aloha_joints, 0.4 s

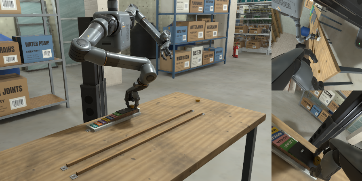R joints -19 71 -15 128 90 -91 -113, 239 -325 60, -1 -1 -100, -82 57 0, 17, tips 18 24 123, 26 72 125, 6 44 75, -13 40 66. L joints 77 117 -121 120 -18 48 19, 384 301 218, 47 -26 -84, 35 93 -9, 36, tips 17 -10 113, 27 -82 114, 6 -44 74, -13 -40 66. Torso joints 801. Base. Camera 532 -1569 525, -21 94 -28, 98 21 -2
[1.352, 2.046, -2.116, 2.094, -0.317, 0.831, 0.332, 0.38, 0.017, -0.010, 0.113, 0.027, -0.082, 0.114, 0.006, -0.044, 0.074, -0.013, -0.040, 0.066, -0.329, 1.239, -0.255, 2.229, 1.563, -1.588, -1.981, 0.18, 0.018, 0.024, 0.123, 0.026, 0.072, 0.125, 0.006, 0.044, 0.075, -0.013, 0.040, 0.066, 0.801, 0.000, 0.000, 0.000]

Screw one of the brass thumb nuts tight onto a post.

[1.353, 2.044, -2.114, 2.096, -0.319, 0.828, 0.336, 0.38, 0.017, -0.010, 0.113, 0.027, -0.082, 0.114, 0.006, -0.044, 0.075, -0.013, -0.041, 0.066, -0.220, 1.184, -0.330, 2.214, 1.543, -1.615, -1.918, 0.18, 0.016, 0.023, 0.123, 0.025, 0.067, 0.125, 0.006, 0.044, 0.074, -0.013, 0.040, 0.065, 0.801, 0.000, 0.000, 0.000]
